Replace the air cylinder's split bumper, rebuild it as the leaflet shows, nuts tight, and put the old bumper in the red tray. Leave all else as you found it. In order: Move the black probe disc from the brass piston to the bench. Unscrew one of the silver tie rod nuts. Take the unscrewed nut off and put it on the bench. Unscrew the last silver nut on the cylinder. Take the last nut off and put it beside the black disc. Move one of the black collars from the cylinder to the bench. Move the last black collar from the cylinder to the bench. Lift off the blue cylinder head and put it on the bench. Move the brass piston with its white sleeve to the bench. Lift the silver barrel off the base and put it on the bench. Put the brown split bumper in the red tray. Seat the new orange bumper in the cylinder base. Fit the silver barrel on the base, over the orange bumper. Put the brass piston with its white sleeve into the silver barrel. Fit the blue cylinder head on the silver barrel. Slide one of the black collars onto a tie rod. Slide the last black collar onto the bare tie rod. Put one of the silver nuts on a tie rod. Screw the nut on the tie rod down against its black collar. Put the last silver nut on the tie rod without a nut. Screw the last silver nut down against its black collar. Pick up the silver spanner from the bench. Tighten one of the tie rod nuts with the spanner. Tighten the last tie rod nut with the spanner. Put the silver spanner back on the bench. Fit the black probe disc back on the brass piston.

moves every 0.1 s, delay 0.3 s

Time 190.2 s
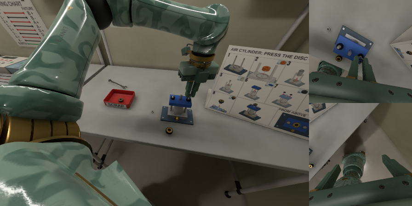C544 R598536254499600499574500433110e610501186 L535568329499600500600501509012e464502334 E542544

L500502500
hold
hold
L500501500500524500500
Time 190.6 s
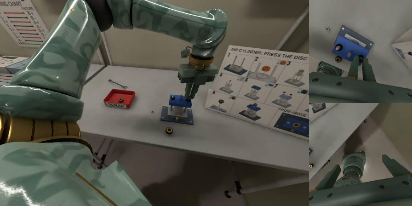C544 R598536254499600499574500433110e610501187 L535570329499600500600501510012e464502334 E542544

L500501501500548500500
L500501501500558500500
L500501501500559499500
L500501501500559499500
L499501501501559500500
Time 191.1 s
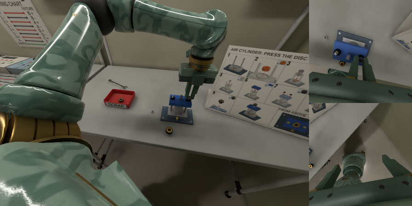C544 R598536254499600499574500433110e610501187 L535570329499600500594501466012e463508337 E542544

L499501501500560500500
L500501501500560499500
L499501501500559499500
L499501501500559500500
